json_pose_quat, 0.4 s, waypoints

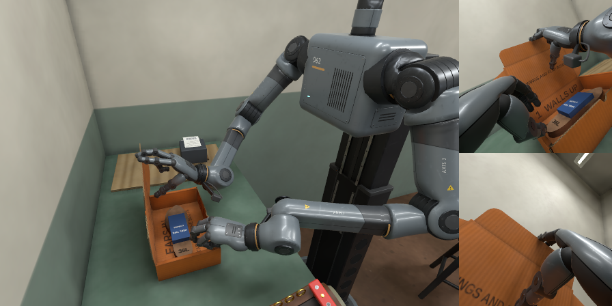R 647 -40 1082, 97 0 -25, 25 -2 97, 96, tips 17 -13 122, 31 123 115, 6 122 120, -13 40 67. L 532 114 961, 43 -44 -79, -77 29 -57, 32, tips 17 -22 124, 26 -71 125, 6 -71 125, -13 -40 67. Base. Camera 642 586 1495, -31 -82 -48, -94 34 2
{"right": {"position": [0.647, -0.040, 1.082], "rotation": [0.430, 0.564, 0.554, 0.436], "gripper": 0.096, "thumb": [0.017, -0.013, 0.122], "index": [0.031, 0.123, 0.115], "middle": [0.006, 0.122, 0.120], "ring": [-0.013, 0.040, 0.067]}, "left": {"position": [0.532, 0.114, 0.961], "rotation": [0.069, -0.505, 0.800, -0.316], "gripper": 0.032, "thumb": [0.017, -0.022, 0.124], "index": [0.026, -0.071, 0.125], "middle": [0.006, -0.071, 0.125], "ring": [-0.013, -0.040, 0.067]}, "base": [0.000, 0.000, 0.000]}

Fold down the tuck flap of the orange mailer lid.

{"right": {"position": [0.628, -0.041, 1.039], "rotation": [0.340, 0.622, 0.620, 0.337], "gripper": 0.089, "index": [0.028, 0.088, 0.128], "middle": [0.006, 0.094, 0.125]}, "left": {"position": [0.536, 0.115, 0.959], "rotation": [0.067, -0.506, 0.800, -0.315]}}
